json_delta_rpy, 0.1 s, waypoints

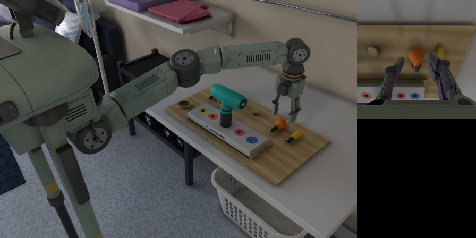R 844 -293 82, -2 0 -100, -10 -100 0, 60. Base. Camera -52 -693 738, 55 60 -59, 71 -70 -5

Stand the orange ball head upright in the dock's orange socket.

{"arm": {"position": {"x": 0.8, "y": -0.4, "z": 0.5}, "rotation": {"roll": -0.1, "pitch": 0.0, "yaw": -0.3}}, "base": {"forward": 0.7, "left": -0.2, "turn_left": 0.1}}
